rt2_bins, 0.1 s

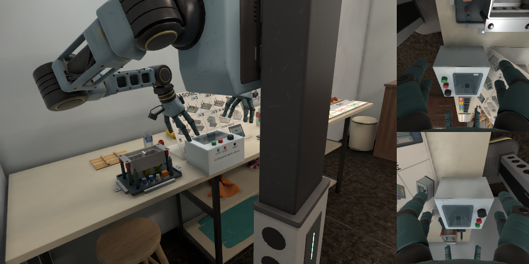R 266 -322 165, 7 33 -94, -98 20 0, 109, tips 18 -63 132, 19 62 131, -19 63 131, -19 -62 132. L 322 -50 171, -7 -32 -94, 98 -21 0, 109, tips 19 63 131, 19 -63 131, -19 -63 131, -19 63 131. Base. Camera -298 525 453, 65 -69 -32, -74 -67 -7

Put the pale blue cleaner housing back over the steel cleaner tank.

0 128 128 128 128 128 128 4 128 128 128 128 128 128 128 128 128 128 128 128 128 128 128 128 128 128 6 128 128 128 128 128 128 128 128 128 128 128 128 128 128 128
